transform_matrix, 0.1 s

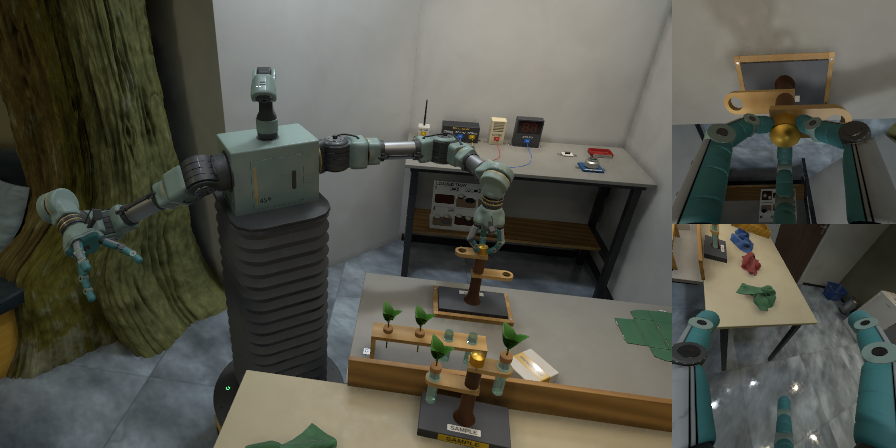R 288 -504 355, 83 33 -45, 34 -94 -6, 142, tips 0 -82 147, 71 41 147, -71 41 147. L 427 551 238, 0 1 -100, -12 -99 -1, 27, tips 0 22 145, 17 -11 145, -20 -10 145. Base. Camera 1378 -423 1058, -78 38 -50, 43 90 2
right matrix: 0.440 0.344 0.829 0.288 0.102 -0.937 0.334 -0.504 0.892 -0.062 -0.448 0.355; gripper: 0.142; thumb: 0.000 -0.082 0.147; index: 0.071 0.041 0.147; middle: -0.071 0.041 0.147
left matrix: 0.993 -0.121 0.000 0.427 -0.121 -0.993 0.008 0.551 -0.001 -0.008 -1.000 0.238; gripper: 0.027; thumb: 0.000 0.022 0.145; index: 0.017 -0.011 0.145; middle: -0.020 -0.010 0.145
base: 0.000 0.000 0.000

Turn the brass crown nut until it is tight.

right matrix: 0.439 0.344 0.830 0.287 0.101 -0.937 0.335 -0.504 0.893 -0.063 -0.446 0.355
left matrix: 0.992 -0.127 -0.002 0.426 -0.127 -0.992 0.006 0.550 -0.003 -0.006 -1.000 0.238; gripper: 0.012; thumb: 0.000 0.013 0.141; index: 0.005 0.000 0.138; middle: -0.006 -0.005 0.139
